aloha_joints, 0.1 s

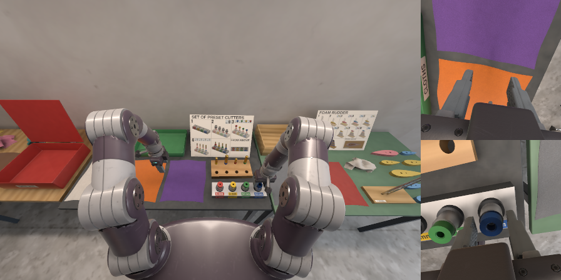R joints 16 24 39 106 2 11 -18, 360 -275 91, 1 0 -100, -1 -100 0, 45. L joints 11 23 27 99 1 31 -102, 431 258 168, 0 -1 -100, -100 1 0, 52. Torso joints 783. Base. Head 0 48. Camera 21 0 838, 67 0 -74, 0 -100 0
[0.189, 0.405, 0.475, 1.720, 0.014, 0.541, -1.785, 0.55, 0.286, 0.417, 0.678, 1.849, 0.034, 0.189, -0.313, 0.48, 0.783, 0.000, 0.000, 0.000, -0.001, 0.837]

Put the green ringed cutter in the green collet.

[0.189, 0.405, 0.476, 1.721, 0.014, 0.540, -1.785, 0.55, 0.279, 0.383, 0.662, 1.872, -0.011, 0.215, -0.262, 0.49, 0.783, 0.000, 0.000, 0.000, -0.001, 0.837]
